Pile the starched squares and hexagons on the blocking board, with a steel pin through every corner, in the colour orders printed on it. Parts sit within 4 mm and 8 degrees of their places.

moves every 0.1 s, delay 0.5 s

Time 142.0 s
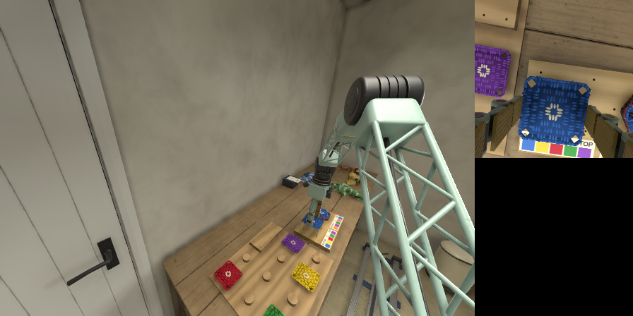C520 R613665440498600499568502573098e588503356

R500514500
R500521500
R500523500
R500524500
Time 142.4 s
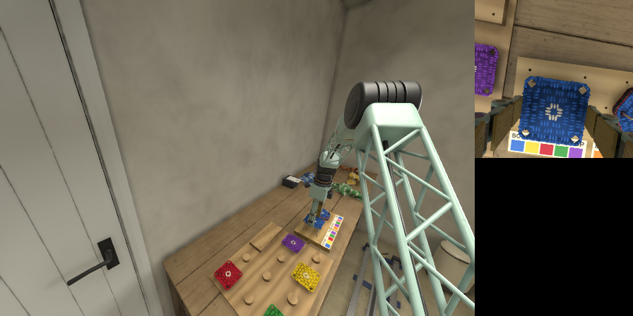C520 R616667442500600500568500573098e590505357

R500523500
R500518500
R500513500
R499505500
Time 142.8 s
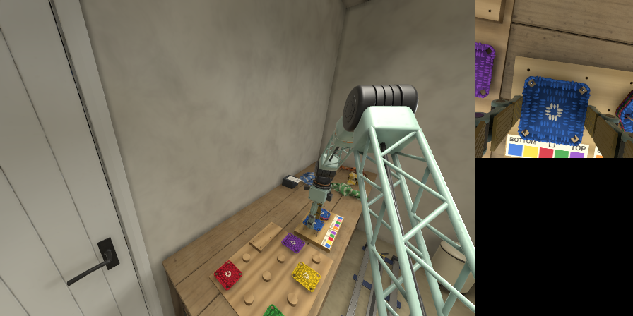C520 R615672442500600500568500573098e590507360

hold
R500501500
R501501500500500500500
hold
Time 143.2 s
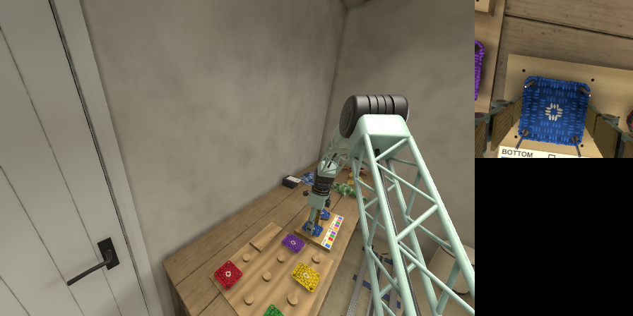C520 R615682442500600500568500573098e592513363

hold
hold
R500501500500500500514
hold
